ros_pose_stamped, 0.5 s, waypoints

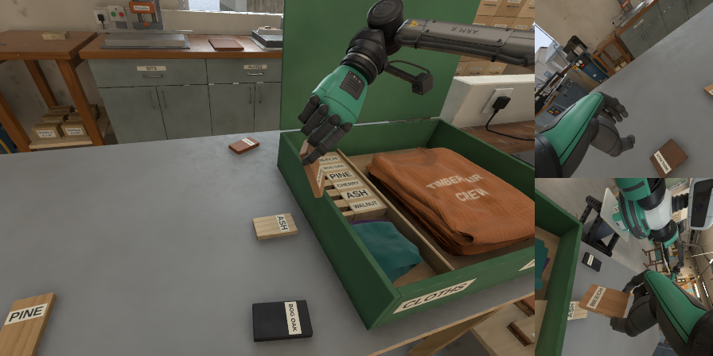R 488 -222 1024, 22 39 -89, -83 56 4, 32, tips 17 14 124, 15 78 125, 6 45 63, -10 43 56, -22 42 51. L 355 498 1001, 13 3 -99, -98 -13 -13, 35, tips 15 -22 124, 21 -72 125, 4 -71 125, -13 -72 122, -28 -74 109. Base. Head -18 28. Camera 173 -28 1244, 73 -27 -62, -30 -95 6
right_pose: {position: {x: 0.4881, y: -0.2221, z: 1.0243}, orientation: {x: -0.452, y: 0.862, z: 0.124, w: 0.195}}
right_gripper: {position: 0.0320}
right_thumb: {thumb_x: 0.0166, thumb_y: 0.0143, thumb_z: 0.1244}
right_index: {index_x: 0.0154, index_y: 0.0780, index_z: 0.1254}
right_middle: {middle_x: 0.0062, middle_y: 0.0446, middle_z: 0.0626}
right_ring: {ring_x: -0.0101, ring_y: 0.0433, ring_z: 0.0558}
right_little: {little_x: -0.0220, little_y: 0.0416, little_z: 0.0506}
left_pose: {position: {x: 0.3552, y: 0.4983, z: 1.0015}, orientation: {x: -0.751, y: 0.656, z: -0.040, w: 0.053}}
left_gripper: {position: 0.0348}
left_thumb: {thumb_x: 0.0150, thumb_y: -0.0217, thumb_z: 0.1238}
left_index: {index_x: 0.0209, index_y: -0.0718, index_z: 0.1254}
left_middle: {middle_x: 0.0037, middle_y: -0.0712, middle_z: 0.1252}
left_ring: {ring_x: -0.0126, ring_y: -0.0721, ring_z: 0.1217}
left_little: {little_x: -0.0278, little_y: -0.0737, little_z: 0.1094}
base: {forward: 0.0000, left: 0.0000, turn_left: 0.000}
head: {pan: -0.316, tilt: 0.488}

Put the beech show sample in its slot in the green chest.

right_pose: {position: {x: 0.5967, y: -0.2529, z: 1.0295}, orientation: {x: -0.201, y: 0.917, z: 0.090, w: 0.331}}
right_gripper: {position: 0.0166}
right_thumb: {thumb_x: 0.0183, thumb_y: 0.0410, thumb_z: 0.1185}
right_index: {index_x: 0.0181, index_y: 0.0510, index_z: 0.1193}
right_middle: {middle_x: 0.0062, middle_y: 0.0447, middle_z: 0.0626}
right_ring: {ring_x: -0.0102, ring_y: 0.0435, ring_z: 0.0557}
right_little: {little_x: -0.0213, little_y: 0.0408, little_z: 0.0512}
left_pose: {position: {x: 0.3553, y: 0.4983, z: 1.0012}, orientation: {x: -0.751, y: 0.657, z: -0.040, w: 0.052}}
left_gripper: {position: 0.0352}
left_thumb: {thumb_x: 0.0149, thumb_y: -0.0217, thumb_z: 0.1242}
left_index: {index_x: 0.0208, index_y: -0.0723, index_z: 0.1250}
left_middle: {middle_x: 0.0039, middle_y: -0.0704, middle_z: 0.1251}
left_ring: {ring_x: -0.0125, ring_y: -0.0724, ring_z: 0.1214}
left_little: {little_x: -0.0283, little_y: -0.0736, little_z: 0.1094}
base: {forward: -0.0001, left: 0.0000, turn_left: 0.000}
